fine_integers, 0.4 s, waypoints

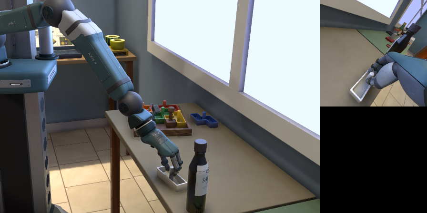R 421 614 45, -16 22 -96, 79 61 1, 14, tips 15 32 124, 24 63 125, 6 60 126. Base. Camera 1472 465 647, -93 10 -35, 9 100 4
42114,61408,4527,-12743,-25970,-1827,1394,1531,3233,12399,2389,6284,12542,645,5970,12568,0,0,0

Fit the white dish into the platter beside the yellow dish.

42111,61410,4534,-12763,-25992,-1723,1283,1477,2967,12395,2410,6382,12545,648,5021,12562,-5,0,1
